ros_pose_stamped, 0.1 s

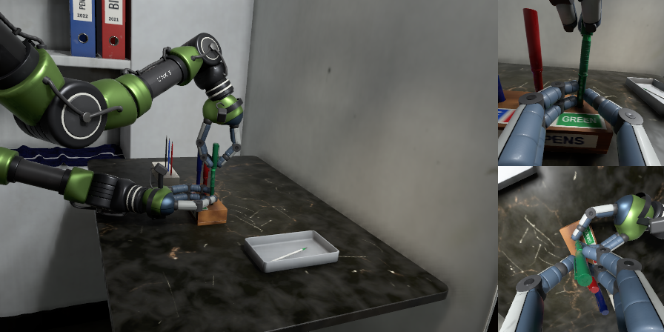R 573 148 903, -11 -3 -99, -97 20 10, 4, tips 0 -13 145, 12 10 147, -12 6 146. L 564 142 814, 100 9 0, 9 -100 -2, 4, tips 0 10 145, 12 -11 146, -12 -11 146. Base. Camera 347 -709 1161, 33 90 -29, 94 -31 9
right_pose: {position: {x: 0.5730, y: 0.1481, z: 0.9028}, orientation: {x: 0.631, y: -0.774, z: -0.023, w: 0.050}}
right_gripper: {position: 0.0039}
right_thumb: {thumb_x: 0.0000, thumb_y: -0.0126, thumb_z: 0.1451}
right_index: {index_x: 0.0115, index_y: 0.0104, index_z: 0.1471}
right_middle: {middle_x: -0.0115, middle_y: 0.0064, middle_z: 0.1458}
left_pose: {position: {x: 0.5644, y: 0.1425, z: 0.8138}, orientation: {x: -0.706, y: -0.026, z: -0.707, w: 0.037}}
left_gripper: {position: 0.0041}
left_thumb: {thumb_x: 0.0000, thumb_y: 0.0105, thumb_z: 0.1455}
left_index: {index_x: 0.0115, index_y: -0.0106, index_z: 0.1460}
left_middle: {middle_x: -0.0115, middle_y: -0.0108, middle_z: 0.1460}
base: {forward: 0.0000, left: 0.0000, turn_left: 0.000}

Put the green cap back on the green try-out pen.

right_pose: {position: {x: 0.5728, y: 0.1483, z: 0.8796}, orientation: {x: 0.631, y: -0.774, z: -0.023, w: 0.050}}
right_gripper: {position: 0.0000}
right_thumb: {thumb_x: 0.0000, thumb_y: -0.0100, thumb_z: 0.1442}
right_index: {index_x: 0.0115, index_y: 0.0062, index_z: 0.1457}
right_middle: {middle_x: -0.0115, middle_y: 0.0063, middle_z: 0.1458}
left_pose: {position: {x: 0.5640, y: 0.1433, z: 0.8091}, orientation: {x: -0.706, y: -0.030, z: -0.707, w: 0.033}}
left_gripper: {position: 0.0000}
left_thumb: {thumb_x: 0.0000, thumb_y: -0.0032, thumb_z: 0.1395}
left_index: {index_x: 0.0115, index_y: 0.0025, index_z: 0.1400}
left_middle: {middle_x: -0.0115, middle_y: 0.0007, middle_z: 0.1414}
base: {forward: 0.0000, left: -0.0002, turn_left: 0.000}
